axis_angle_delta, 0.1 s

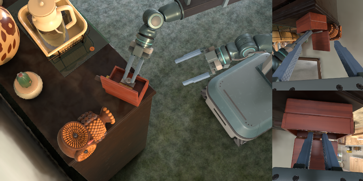R 880 -170 78, 69 43 -59, -53 85 0, 21. L 712 -72 132, 90 -25 -36, 27 96 0, 80. Camera 1126 283 1323, -18 -30 -94, -86 52 0

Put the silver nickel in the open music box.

right position: 0.2 0.1 -0.5; rotation: -0.33 0.84 0.43 1.3; gripper: 1.9
left position: 0.0 0.0 0.0
